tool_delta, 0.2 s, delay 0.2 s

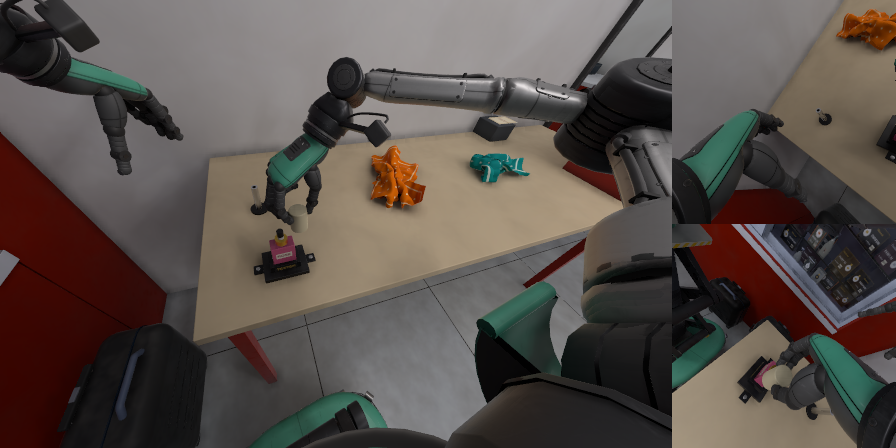R -54 292 306, 2 100 0, -86 2 -52, 26, tips 15 25 124, 24 66 125, 6 66 125, -10 42 56, -22 41 51. L -298 203 352, -1 100 0, -16 0 -99, 96, tips 15 12 123, 21 -106 124, 4 -106 125, -13 -107 122, -28 -104 102. Camera 460, 5 72 69, 100 -6 0

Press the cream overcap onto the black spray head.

R484538499500500500485t501522493i499489497m500488495r499501499l500501499 L500500500
